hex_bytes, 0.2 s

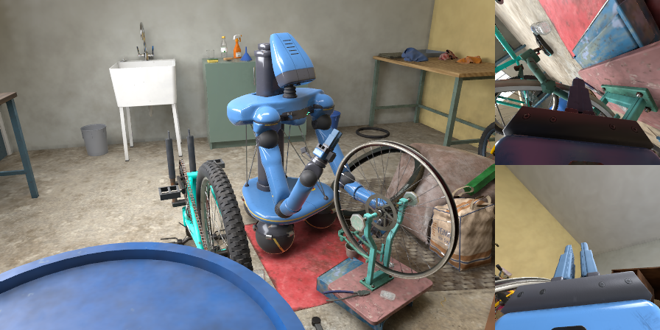R 362 473 1492, 53 -83 19, -58 -51 -63, 16. L 531 1043 1543, -73 56 -38, 68 58 -45, 0. Base. Camera 1270, -1 38 93, 100 2 0

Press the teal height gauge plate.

800800800800800800D3E7F47E87F5800800800FE4800800800
